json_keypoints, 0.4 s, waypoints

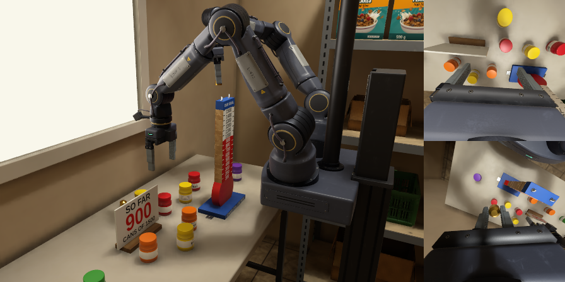R 410 -21 460, -9 -5 -99, -50 87 0, 26. L 461 281 222, 0 0 -100, 0 -100 0, 107. Base. Camera -172 1147 626, 44 -85 -30, -89 -47 1
{"right": {"points": [420.6, -14.4, 579.6, 421.5, -40.4, 460.3, 398.9, -0.9, 460.1]}, "left": {"points": [461.5, 281.1, 341.9, 461.6, 217.8, 221.8, 461.0, 344.9, 222.1]}, "base": [0.0, 0.0, 0.000]}

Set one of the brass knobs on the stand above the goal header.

{"right": {"points": [377.6, -20.0, 592.6, 378.0, -44.3, 473.2, 355.2, -10.1, 473.3]}, "left": {"points": [460.5, 280.7, 342.5, 460.7, 217.4, 222.4, 460.1, 344.5, 222.6]}, "base": [0.0, 0.1, 0.000]}
